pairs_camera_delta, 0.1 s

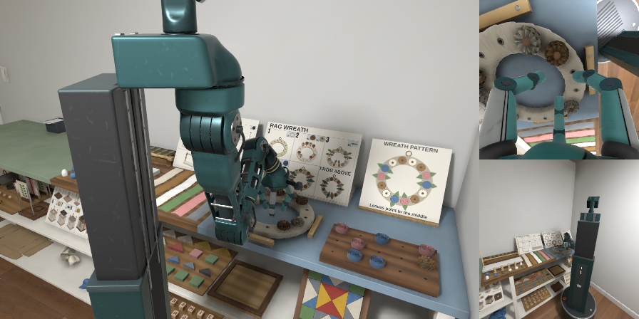R 118 170 1129, -1 92 38, -96 11 -28, 52, tips 0 -34 152, 29 17 152, -29 17 152. Base. Camera 1535, 0 -93 -38

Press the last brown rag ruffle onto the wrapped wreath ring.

position x=+52 y=+11 z=-23 rotation rx=-0.3 ry=+2.0 rz=+0.4 grip=+1 thumb thumb_x=+0 thumb_y=+0 thumb_z=+0 index index_x=+1 index_y=+0 index_z=+0 middle middle_x=-1 middle_y=+0 middle_z=+1
